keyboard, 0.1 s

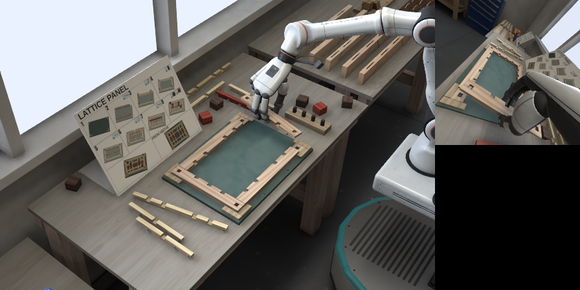R 180 1237 1540, 0 100 1, -78 1 -63, 30, tips 20 40 176, 33 92 178, 9 92 178, -15 61 79, -31 59 72. Base. Camera 1318, 0 67 74, 100 0 0

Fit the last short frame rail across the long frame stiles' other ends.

> f5 s6 q3 x14
